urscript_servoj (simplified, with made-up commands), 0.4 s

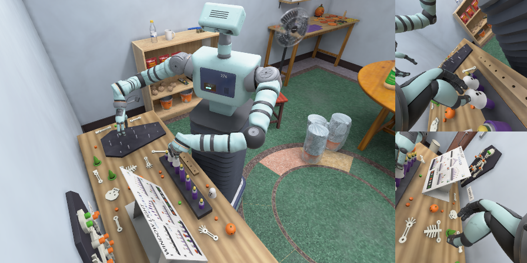R joints 10 62 3 118 93 -88 29, 422 -350 250, 0 0 -100, 91 42 0, 45, tips 12 11 104, 20 68 105, 5 68 105. L joints 70 23 -74 83 117 -65 -34, 388 -83 156, 0 -2 -100, 41 91 -2, 12, tips 13 -29 104, 21 -54 106, 5 -53 106. Torso joints 331. Base. Camera 994 381 957, -67 -37 -65, -47 88 -2
right: servoj([0.1661, 1.0815, 0.0528, 2.0632, 1.6196, -1.5368, 0.5022])
right: rq_move(114)
right: set_thumb([0.012, 0.011, 0.104])
right: set_index([0.020, 0.068, 0.105])
right: set_middle([0.005, 0.068, 0.105])
left: servoj([1.2187, 0.3976, -1.2958, 1.4404, 2.0471, -1.1411, -0.6006])
left: rq_move(218)
left: set_thumb([0.013, -0.029, 0.104])
left: set_index([0.021, -0.054, 0.106])
left: set_middle([0.005, -0.053, 0.106])
set_torso([0.331])
set_base([0.000, 0.000, 0.0000])

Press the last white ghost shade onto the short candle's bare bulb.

right: servoj([0.1665, 1.0807, 0.0510, 2.0625, 1.6181, -1.5368, 0.5021])
right: rq_move(113)
right: set_thumb([0.013, 0.010, 0.104])
left: servoj([1.2665, 0.4194, -1.2816, 1.4613, 2.1220, -1.2161, -0.5882])
left: rq_move(105)
left: set_thumb([0.013, -0.005, 0.104])
left: set_index([0.020, -0.069, 0.106])
left: set_middle([0.005, -0.069, 0.105])
set_base([0.000, 0.000, -0.0003])
